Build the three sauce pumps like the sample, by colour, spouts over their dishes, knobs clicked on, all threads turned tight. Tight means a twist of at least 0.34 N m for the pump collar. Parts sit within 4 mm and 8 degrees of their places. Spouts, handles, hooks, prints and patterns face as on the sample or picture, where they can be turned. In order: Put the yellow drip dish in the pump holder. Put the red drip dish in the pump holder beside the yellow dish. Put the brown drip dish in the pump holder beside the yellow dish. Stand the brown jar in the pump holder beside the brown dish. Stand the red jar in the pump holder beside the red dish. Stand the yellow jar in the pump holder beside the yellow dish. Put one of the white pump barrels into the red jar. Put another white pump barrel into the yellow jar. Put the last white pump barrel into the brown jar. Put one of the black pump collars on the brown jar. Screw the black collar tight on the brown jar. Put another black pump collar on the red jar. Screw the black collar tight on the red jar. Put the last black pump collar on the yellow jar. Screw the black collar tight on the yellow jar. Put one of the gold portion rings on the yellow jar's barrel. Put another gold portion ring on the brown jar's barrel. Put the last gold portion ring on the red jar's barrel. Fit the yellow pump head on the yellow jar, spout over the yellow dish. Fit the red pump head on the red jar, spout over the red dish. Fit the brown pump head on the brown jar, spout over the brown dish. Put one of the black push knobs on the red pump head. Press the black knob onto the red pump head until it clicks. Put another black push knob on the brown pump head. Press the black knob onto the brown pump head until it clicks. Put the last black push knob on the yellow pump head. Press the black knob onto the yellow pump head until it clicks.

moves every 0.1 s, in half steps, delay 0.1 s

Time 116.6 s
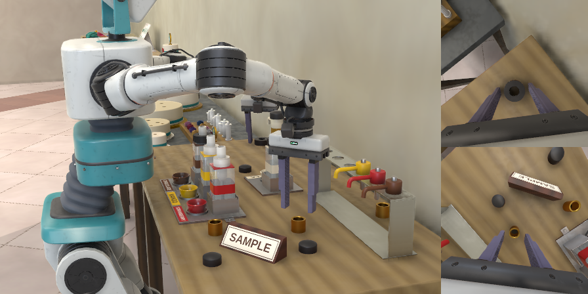C515 R544623574500600500416500554056e502535515 L538635778505598517596500471076e462558749

hold
L500500500500500500460
L500500500500500500490
L500500500500500500490
L500500500500500500490
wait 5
L497480486500492500500
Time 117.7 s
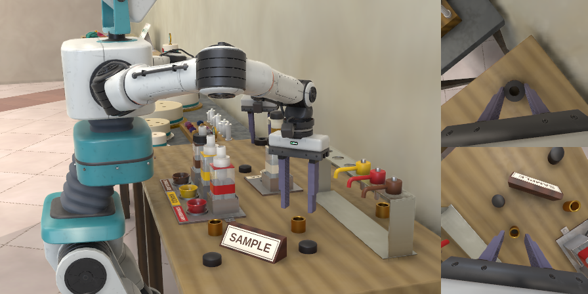C515 R544623574500600500416500554056e502535515 L538635778505598517596500471054e462558749

L493460465500480500500
L484450433500464500500
L479450406499450502500
L475454390499442502500
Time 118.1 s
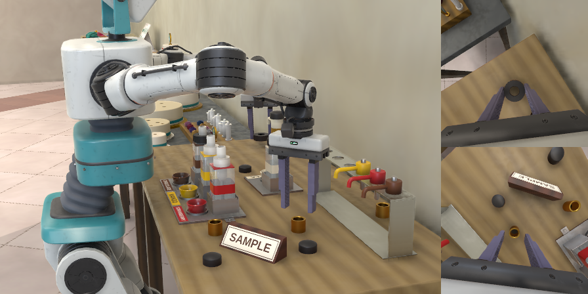C515 R544623574500600500416500554056e502535515 L536628770503598518599499486054e459555751

L473456381499438502500e509480496
L472460379499436502500
L473462377499434502500
L474462375496434502500
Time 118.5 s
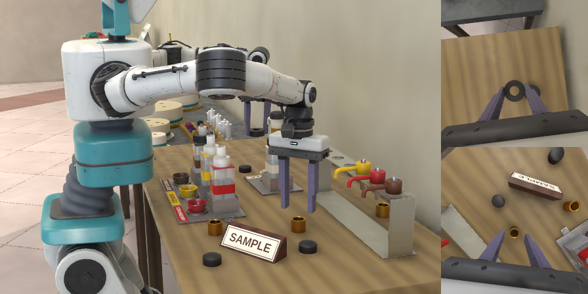C515 R544623574500600500416500554056e502535515 L530618744496598518595499532054e460552750

L472464374496434502500
Re502500501 L472466374499434502500e537482473
L473468373499434502500e536468470
L473468373497434501500e534466469
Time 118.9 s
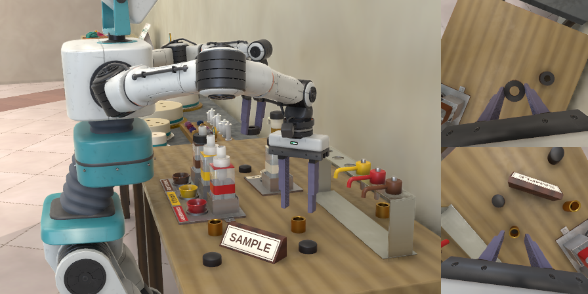C515 R544623574500600500416500554056e502535515 L524610717488598513568499574054e467549746

L473468373497432501500e534466467
L473466373497432501500e538470460
L473466373497434501500e536476459
L475468374497434501500e535478456
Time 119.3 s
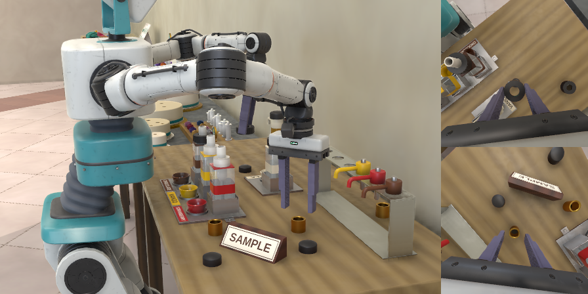C515 R544623574500600500416500554056e502535515 L518603689484599505523499597054e475542738

L475468374497432501500e536480451
L474470371497432501500e533474448
L475470374497434501500
L475470374497434501500
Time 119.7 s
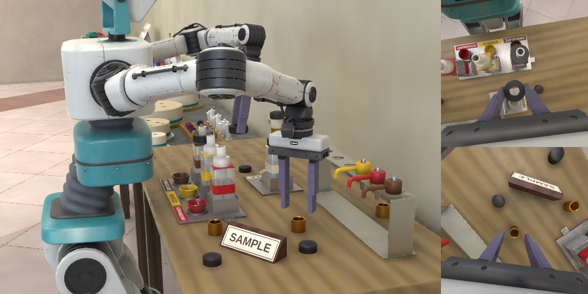C515 R544623574500600500416500554056e502535515 L512596661483599496472499596054e482536727

L475472374497432501500
L475474374498432499500
L475476374498434499500
L475480381497436501500e513458419
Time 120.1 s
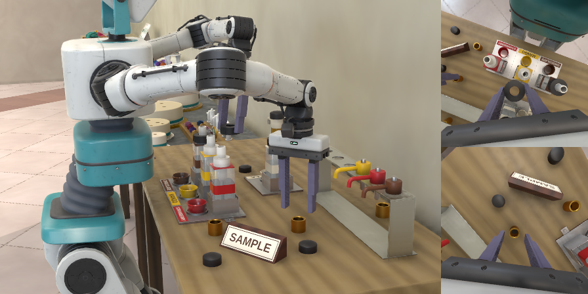C515 R544623574500600500416500554056e502535515 L506590634488599488429500570054e489530712

L480486393497442501500
L486498422498458499500
L492508451498474499500
L499508478497486501500
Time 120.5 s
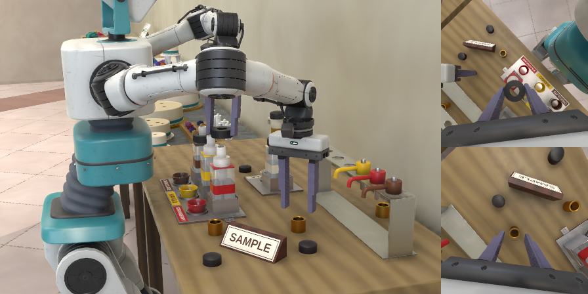C515 R544623574500600500416500554056e502535515 L501587611494599484406500535054e490522695

hold
hold
L500500500
hold
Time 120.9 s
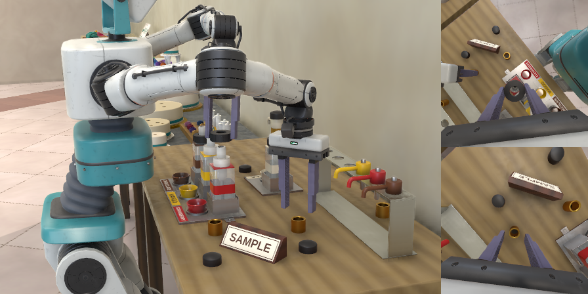C515 R544623574500600500416500554056e502535515 L500588608494598483404500529054e491522694

hold
L500516500
L500532500501500498500
L498538499
L500538500
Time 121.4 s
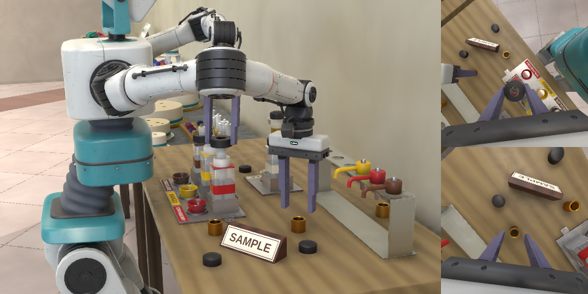C515 R544623574500600500416500554056e502535515 L500592608495598483404500530054e491523694

L500534500
L500526500
L500524500
L500520500
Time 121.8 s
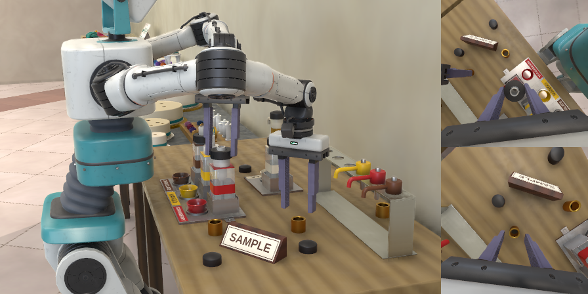C515 R544623574500600500416500554056e502535515 L500600608495598483404500530054e492527693

L500512500
hold
hold
L500508500500500500518
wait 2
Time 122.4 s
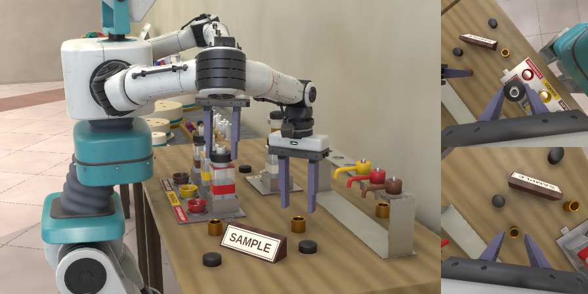C515 R544623574500600500416500554056e502535515 L500601608495598483404500530054e493528693

L500506500
hold
hold
L500498500503512499500
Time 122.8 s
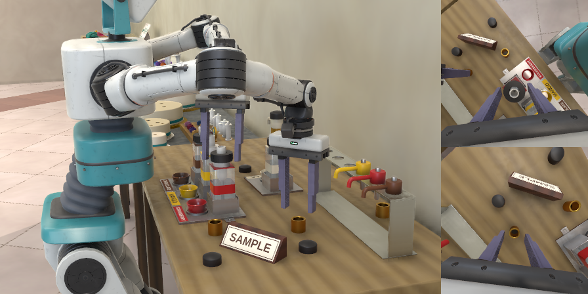C515 R544623574500600500416500554056e502535515 L500602608495598483404500530072e493529693

L500498500505532499500
L500500500507548497500
L499500502508558495500e502500478
L499498502509564493500
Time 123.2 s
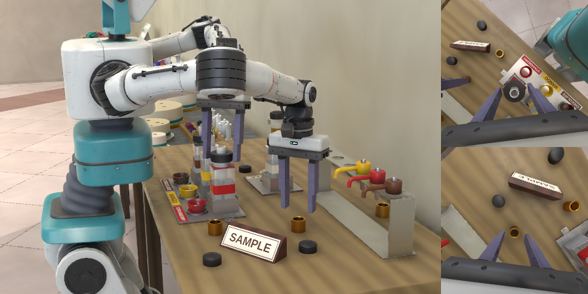C515 R544623574500600500416500554056e502535515 L500602608493599488413500550072e494530690

L500498500507568492500
L500500500505568491500
L502500501505568491500
L502498501505564491500
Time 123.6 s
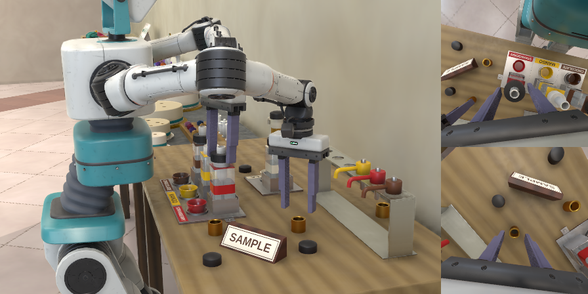C515 R544623574500600500416500554056e502535515 L500601608495600496449501586072e494530685

L502498501502554492500e498492492
L500500500501538494460
L500500500500516496460
L500500500500504500460
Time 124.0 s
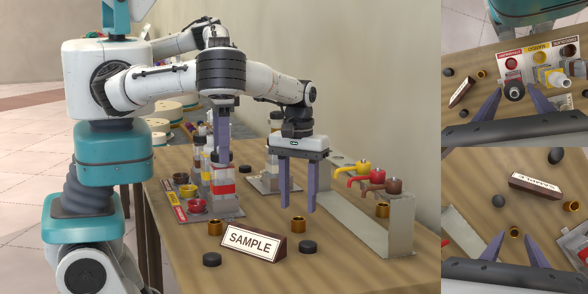C515 R544623574500600500416500554056e502535515 L500601608500600500487500599072e494530683

hold
L500500500500498500460
L500500500500498500490
L500500500500514500490
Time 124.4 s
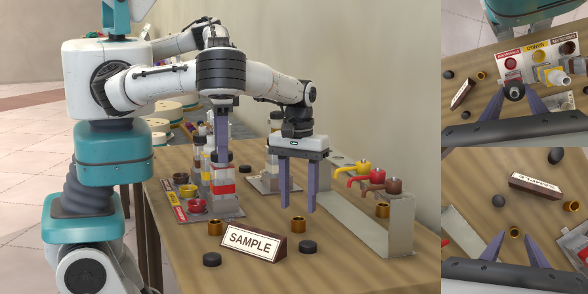C515 R544623574500600500416500554056e502535515 L500601608500600500489500599054e494530683

L500500500500540500490
L500500500500568500500
L498500499500590500500
L498500499500600500500
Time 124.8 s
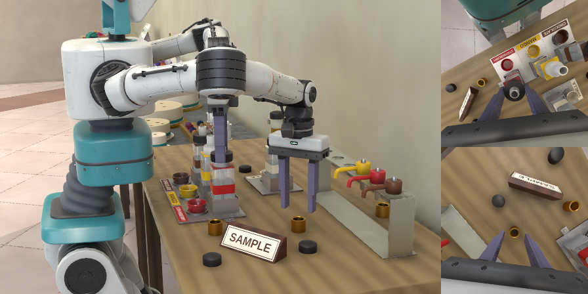C515 R544623574500600500416500554056e502535515 L501601609500600500518500598054e494532683

L500500500500604500500e503512499
L500500500500604500500
L500500500500604500500
L500500500500604500500
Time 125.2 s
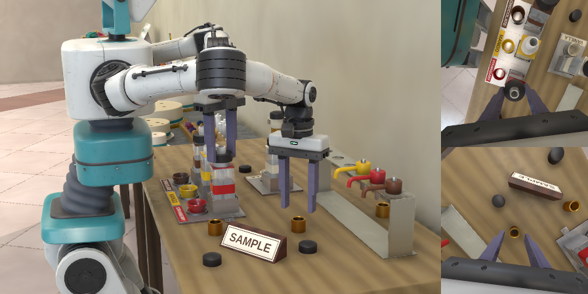C515 R544623574500600500416500554056e502535515 L500601609500600500582500557054e495535683

L500500500500604500500e502510501
L500500500500606500500
L500500500500606500500
L500500500500604500500e501508498
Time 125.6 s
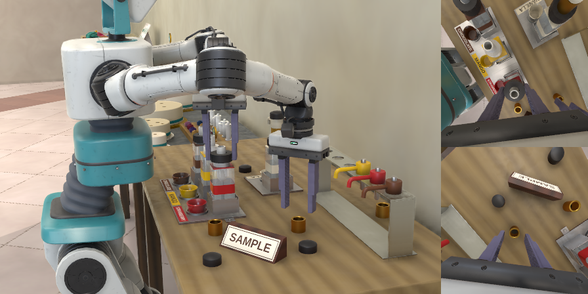C515 R544623574500600500416500554056e502535515 L500601609500600500598500480054e496538683

L500500500500604500500
L498500499500604500500
L498500499500604500500
L500500500500606500500e501506498
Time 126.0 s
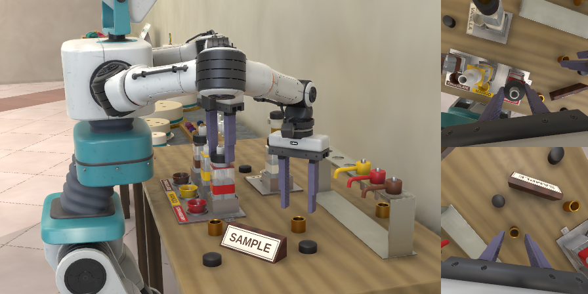C515 R544623574500600500416500554056e502535515 L500602609500600500554500416054e496541683

L500500500499606502500
L500502500499604502500
L500502500500604500500e500504500
L498500499500606500500
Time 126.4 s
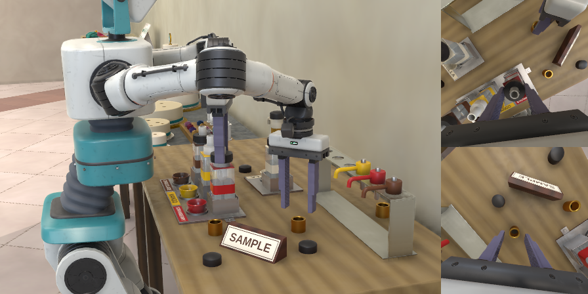C515 R544623574500600500416500554056e502535515 L501602609500600500466500406054e496542683

L500500500500606500500
L500500500500594500500
L500500500499576502500
L500500500500552500500
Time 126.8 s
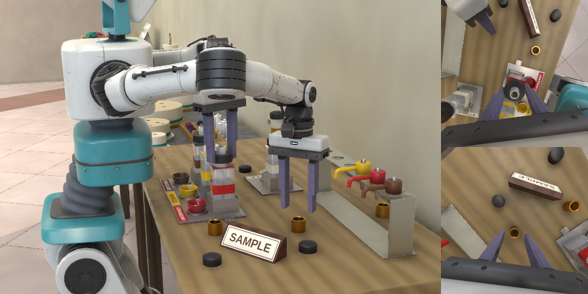C515 R544623574500600500416500554056e502535515 L500602609500600500415501448054e496544683

L498500499500524500500
hold
hold
hold
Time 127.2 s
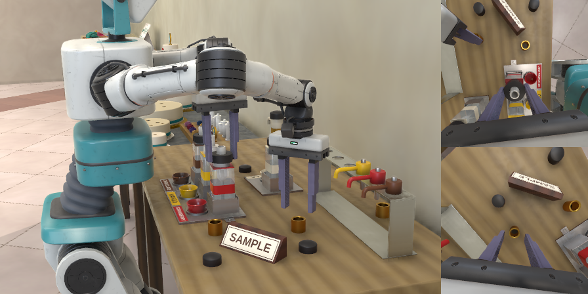C515 R544623574500600500416500554056e502535515 L500602609501600500405501469054e496545683

hold
L500500500499500502512
hold
hold
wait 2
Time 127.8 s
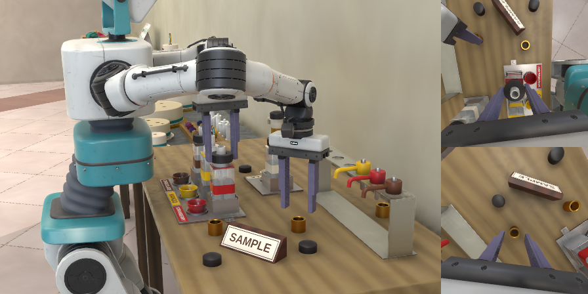C515 R544623574500600500416500554056e502535515 L500602609500600500405500469066e496545683

hold
L500500500500486500500e500494500
L500500500500460500500
L500500500500434500500
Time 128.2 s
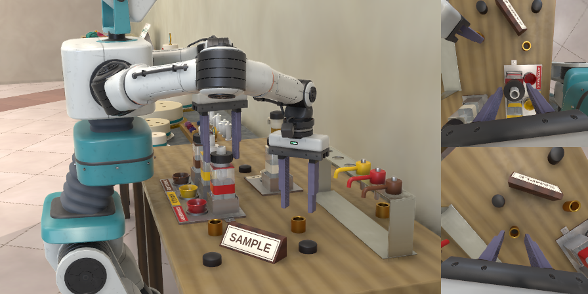C515 R544623574500600500416500554056e502535515 L500602609500600500408500461066e496544683

L500502500500412500500
L500500500500400500500e499490497
L500500500500396500500
L500500500500396500500
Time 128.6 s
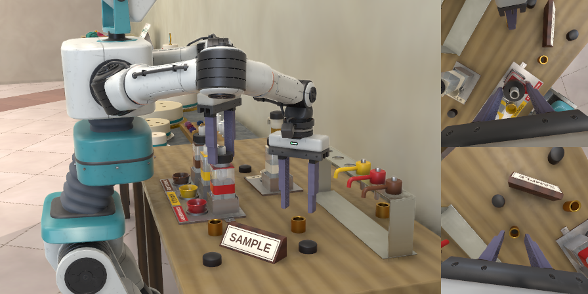C515 R544623574500600500416500554056e502535515 L500602608500600500453500412066e496543683

L500500500500396500500e498486499
L500500500500396500500
L500498500500398500500
L500498500500398500500
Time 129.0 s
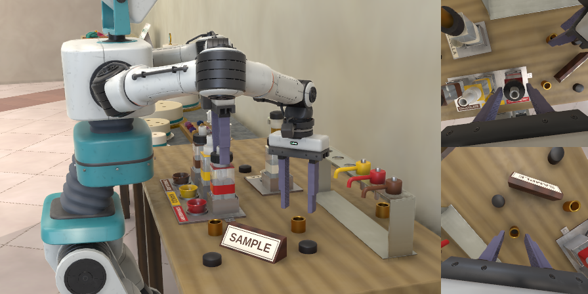C515 R544623574500600500416500554056e502535515 L500602608500600500531500405066e496541683

L500500500500396500500
L500500500500396500500e499490497
L500500500500396500500
L500502500500396500500e498486499
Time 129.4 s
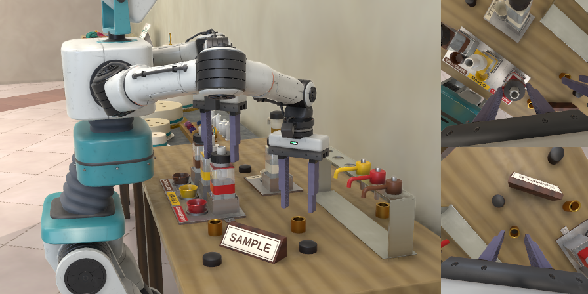C515 R544623574500600500416500554056e502535515 L500602608500600500590499456066e496539684

L500502500499396502500
L500498500499396502500
L500500500500398500500e497486501
L500500500500398500500
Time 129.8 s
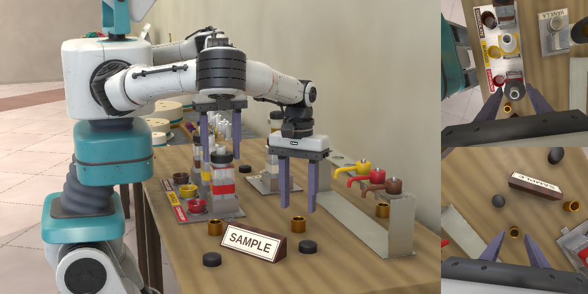C515 R544623574500600500416500554056e502535515 L500602608500600499594500533066e495537684

L500500500500396500500
L502500501500396500500e497484498
L500500500499396502500
L500500500499406502500
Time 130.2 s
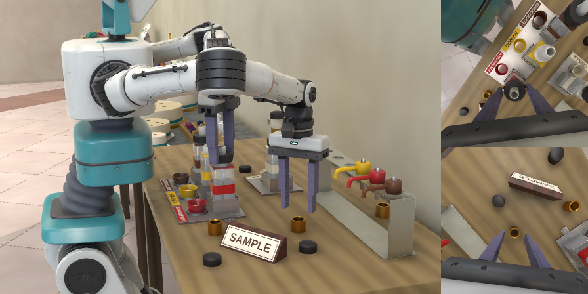C515 R544623574500600500416500554056e502535515 L500602609501600500542500591066e495534684

L500500500500424500500
L500500500500450500500
L500500500500478500500
hold
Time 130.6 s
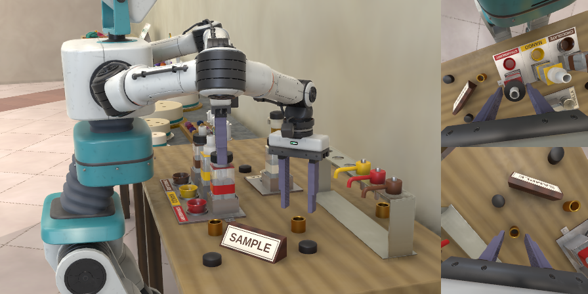C515 R544623574500600500416500554056e502535515 L500602608500600500494500600066e494532683

hold
L500500500500500500460
L500500500500500500460
L500500500500500500460
L500500500500500500460
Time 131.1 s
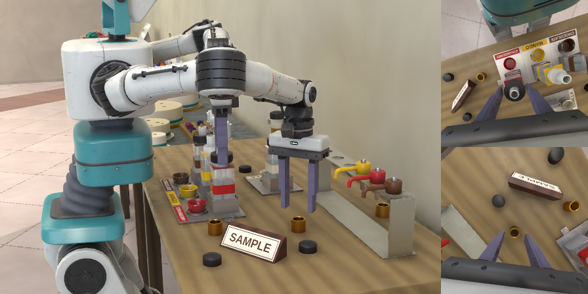C515 R544623574500600500416500554056e502535515 L501602609500600500493500600054e494532683

L500500500500500500490
L500500500500500500490
L500500500500514500490e498492499
L500500500500540500500
L498500499500568500500
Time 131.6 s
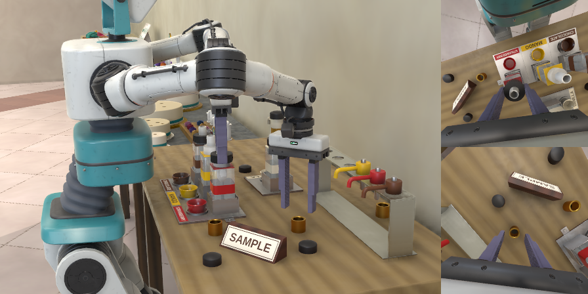C515 R544623574500600500416500554056e502535515 L501602609500600500497500600053e494531683

L498500499500590500500
L500500500500600500500
L500500500500604500500
L500500500500604500500e502508501
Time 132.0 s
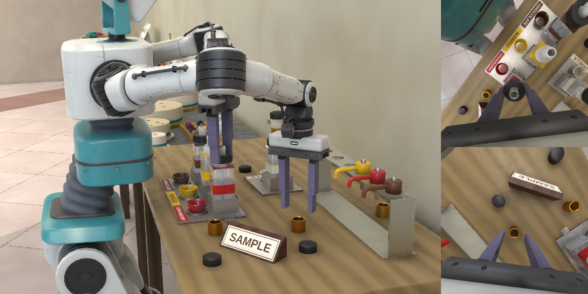C515 R544623574500600500416500554056e502535515 L500602609500600500557500582053e495535684

L500500500500604500500
L500500500500606500500
L500500500500606500500
L500500500500604500500
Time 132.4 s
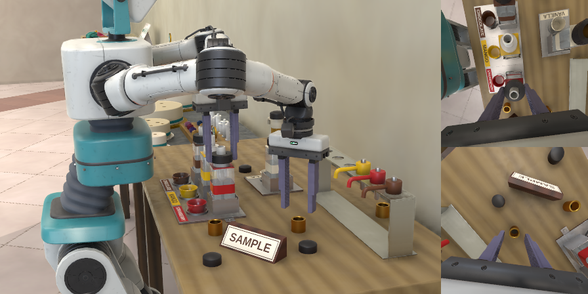C515 R544623574500600500416500554056e502535515 L500602609500600500599500515053e495537684

L500500500500604500500e501506498
L500500500500604500500
L498500499500604500500
L498500499500606500500
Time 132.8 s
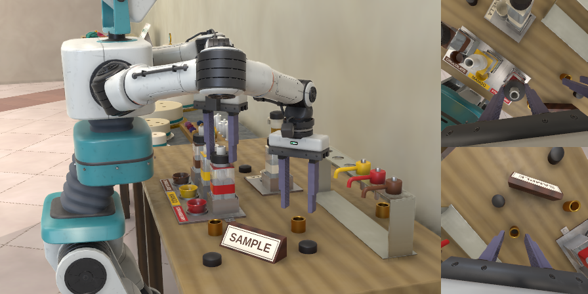C515 R544623574500600500416500554056e502535515 L500602609500600500580500440053e496540684

L500500500500606500500e500504500
L500500500500604500500
L500500500500604500500
L500500500500606500500
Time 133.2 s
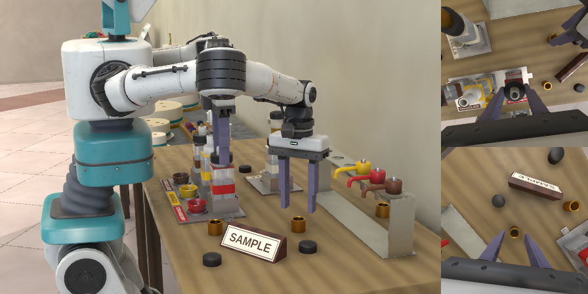C515 R544623574500600500416500554056e502535515 L500602609500600501512501401053e496542683

L500500500500606500500e500502500
L500500500500604500500
L500500500499604502500
L500500500499594502500
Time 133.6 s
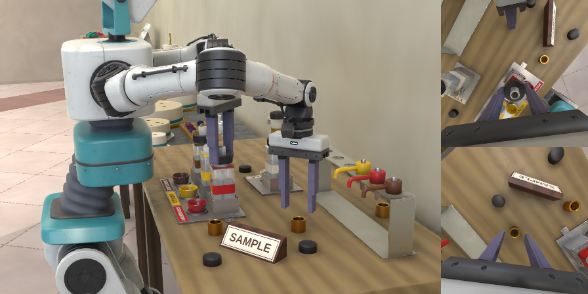C515 R544623574500600500416500554056e502535515 L500602609500600501436501423053e496543683

L498500499500578500500
L498500499500552500500
L498500499499524502500
hold
